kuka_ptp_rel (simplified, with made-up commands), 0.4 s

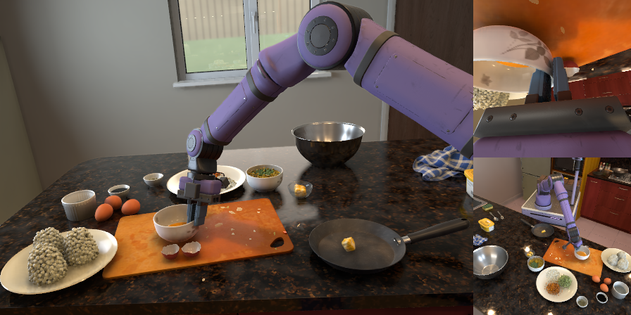R joints -28 56 9 76 18 55 60, 804 389 63, -27 26 -93, -61 -79 -4, 8. Camera -23 462 510, 92 -21 -33, -25 -97 -7

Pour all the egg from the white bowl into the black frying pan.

PTP_REL {A1 0.03, A2 -0.68, A3 -0.01, A4 0.32, A5 0.01, A6 0.34, A7 0.13}
GRIP(0.2)
